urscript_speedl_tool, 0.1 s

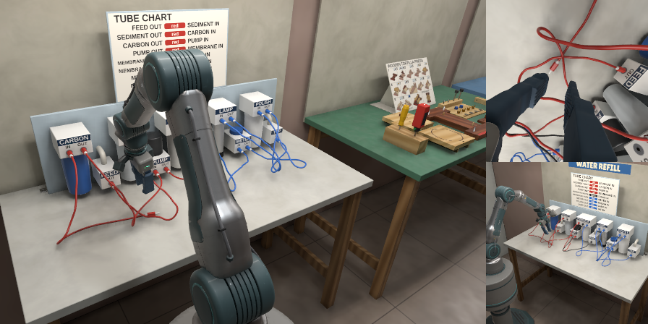R -288 653 1010, -3 95 30, -64 -25 73, 32. Base. Camera 796, 3 49 87, 100 -6 0

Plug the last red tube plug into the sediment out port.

speedl(in_tool([-0.010, -0.051, 0.207, -0.01, -0.26, 0.92]), a=5)
rq_move(166)
set_base([0.000, 0.000, 0.00])
